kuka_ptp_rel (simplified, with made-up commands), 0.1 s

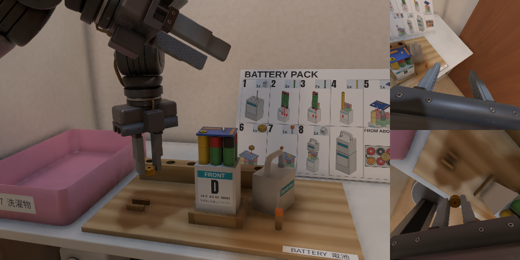R joints 81 13 -125 102 -55 -16 -40, 417 -125 934, 0 1 -100, 61 -79 0, 23. L joints 26 -7 -79 120 -20 -72 58, 252 -248 1149, 28 -82 -50, -87 -44 22, 60. Torso joints 945. Camera -197 -267 1178, 96 8 -27, 7 -100 -4

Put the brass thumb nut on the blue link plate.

R: PTP_REL {A1 2.20, A2 1.42, A3 -0.57, A4 2.18, A5 0.31, A6 0.86, A7 -6.60}
R: GRIP(17.5)
L: PTP_REL {A1 0.16, A2 0.09, A3 -0.26, A4 -0.10, A5 0.41, A6 0.14, A7 -0.09}
